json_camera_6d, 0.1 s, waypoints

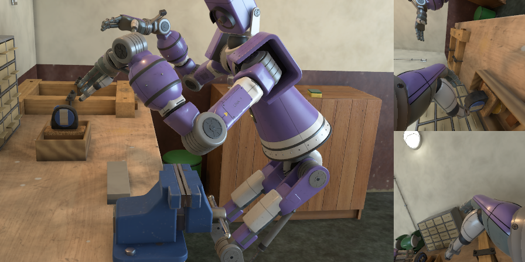R -288 -373 1635, -25 58 -77, -89 -45 -5, 96, tips 15 -12 123, 21 106 124, 4 106 125, -13 107 122. L -314 -104 1244, -74 66 12, 10 29 -95, 62, tips 15 -8 124, 21 -85 125, 4 -86 126, -13 -86 122. Camera 438, 5 -96 -29
{"right": {"position": [-0.288, -0.373, 1.635], "rotation": [0.381, -0.675, -0.632, -0.891, -0.452, -0.054], "gripper": 0.096, "thumb": [0.015, -0.012, 0.123], "index": [0.021, 0.106, 0.124], "middle": [0.004, 0.106, 0.125], "ring": [-0.013, 0.107, 0.122]}, "left": {"position": [-0.314, -0.104, 1.244], "rotation": [0.662, 0.696, 0.277, 0.096, 0.288, -0.953], "gripper": 0.062, "thumb": [0.015, -0.008, 0.124], "index": [0.021, -0.085, 0.125], "middle": [0.004, -0.086, 0.126], "ring": [-0.013, -0.086, 0.122]}}

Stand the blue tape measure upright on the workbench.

{"right": {"position": [-0.288, -0.373, 1.635], "rotation": [0.381, -0.675, -0.632, -0.890, -0.452, -0.054], "gripper": 0.096, "thumb": [0.015, -0.012, 0.123], "index": [0.021, 0.106, 0.124], "middle": [0.004, 0.106, 0.125], "ring": [-0.013, 0.107, 0.122]}, "left": {"position": [-0.345, -0.068, 1.254], "rotation": [0.667, 0.691, 0.279, 0.096, 0.293, -0.951], "gripper": 0.062, "thumb": [0.015, -0.008, 0.124], "index": [0.021, -0.085, 0.125], "middle": [0.004, -0.086, 0.125], "ring": [-0.013, -0.086, 0.122]}}
